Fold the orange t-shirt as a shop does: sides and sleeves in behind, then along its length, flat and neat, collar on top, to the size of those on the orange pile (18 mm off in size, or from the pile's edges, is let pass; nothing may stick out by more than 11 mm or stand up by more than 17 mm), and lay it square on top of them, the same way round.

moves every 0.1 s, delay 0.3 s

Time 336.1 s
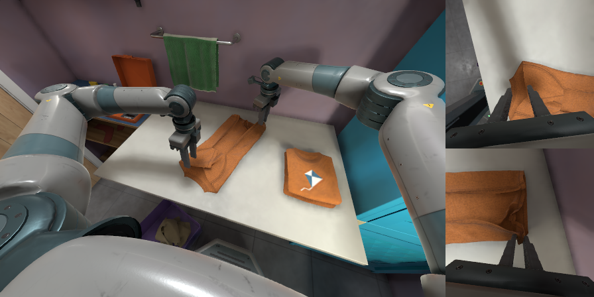C551 R550625397508599512572486568020e590544317 L467625336494600494533507594043e387563342 E518550

R503506498499500502504 L501499499
R503507497499500501500
R503507497499500501500
R504506497499500501500
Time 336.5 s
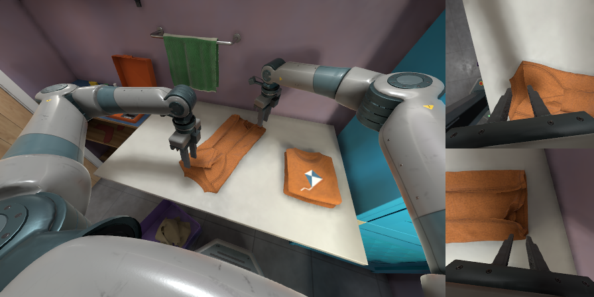C551 R550626397507599511572487569039e590545317 L467625335494600495533507594043e387563342 E518550

R503505498499500501500
R503503498
hold
hold
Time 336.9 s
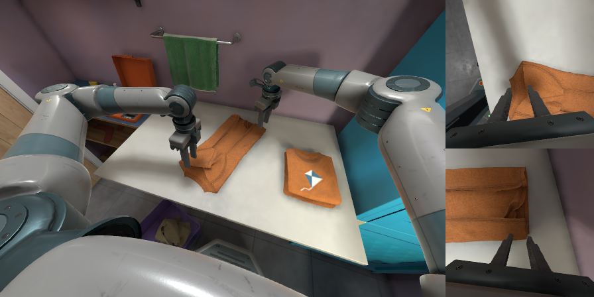C551 R551629396506599510572489569039e591547317 L467625336494600494533507594043e387563342 E518550

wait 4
R498499501500502501500
R496499502501503501500
R494499504501505501500
R492499505502506501500
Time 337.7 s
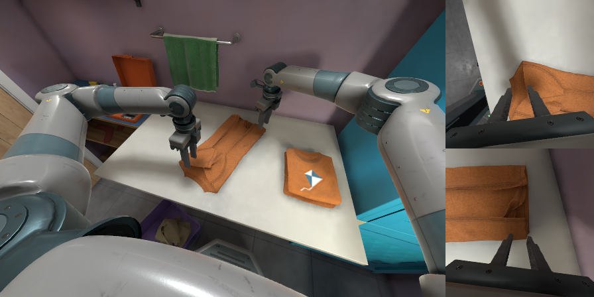C551 R551629396505599510572490569039e591547317 L467625336494600494533507594043e387563342 E518550

R491499507502507501500
R490499508502508502500
R489500510502509502500
R488500510503510503500
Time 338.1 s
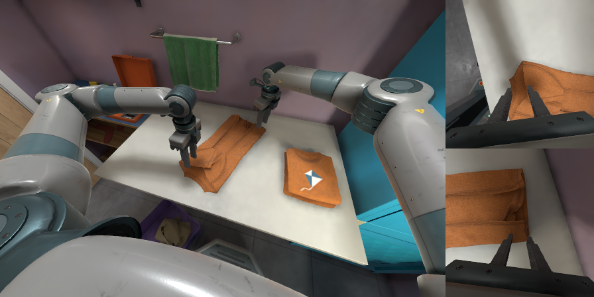C551 R549629398504599510576490565039e589548318 L467625336494600495533507594043e387563342 E518550

R487500511504512503500
R487500511504513504500
R486500512504514504500
R485501512504514505497
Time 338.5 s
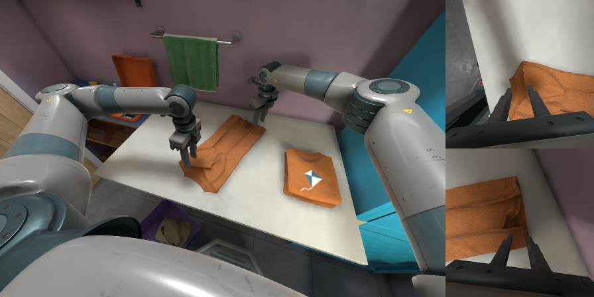C551 R546630401503599512582490557039e585549319 L467625336494600495533507594043e387563342 E518550

R484502513505516505500
R485503514506518506500
R485504514506519507500
R486505513506518507500
